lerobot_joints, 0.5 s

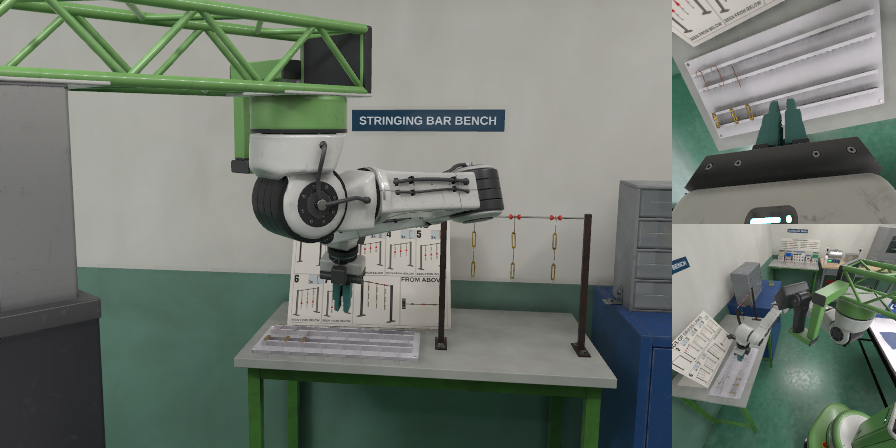R joints 14 90 -107 118 66 -68 -100, 751 329 928, 20 21 -96, 52 -85 -7, 10. Torso joints 428. Base. Camera -325 -743 1337, 69 71 -14, 71 -70 0
{"j1.pos": 13.7, "j2.pos": 89.7, "j3.pos": -107.0, "j4.pos": 118.5, "j5.pos": 65.8, "j6.pos": -67.6, "j7.pos": -99.8, "grip.pos": 11, "t1.pos": 428.0, "forward.pos": 0.0, "left.pos": 0.0, "turn_left.pos": 0.0}

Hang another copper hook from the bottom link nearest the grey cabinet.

{"j1.pos": -3.0, "j2.pos": 85.9, "j3.pos": -105.1, "j4.pos": 97.1, "j5.pos": 83.0, "j6.pos": -68.6, "j7.pos": -117.9, "grip.pos": 11, "t1.pos": 425.8, "forward.pos": 0.0, "left.pos": 0.0, "turn_left.pos": 0.0}
